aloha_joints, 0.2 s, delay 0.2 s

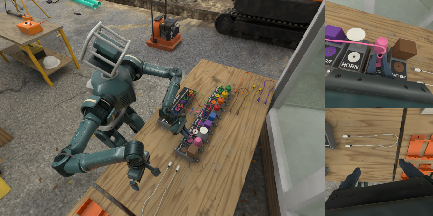R joints 132 75 -111 96 -78 108 -159, 399 -442 235, 0 0 -100, 0 -100 0, 110. L joints 87 5 -99 94 34 -75 88, 539 -94 88, 77 -16 -62, -22 -98 -1, 14. Torso joints 371. Base. Camera 607 -685 988, -24 63 -74, 95 31 -4
[1.513, 0.088, -1.724, 1.649, 0.587, -1.310, 1.541, 0.12, 2.304, 1.314, -1.943, 1.674, -1.355, 1.889, -2.781, 1.00, 0.371, 0.000, 0.000, 0.000]

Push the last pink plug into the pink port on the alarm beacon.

[1.497, 0.085, -1.734, 1.645, 0.567, -1.307, 1.550, 0.00, 2.304, 1.314, -1.943, 1.675, -1.355, 1.889, -2.781, 1.00, 0.371, 0.000, 0.000, 0.000]
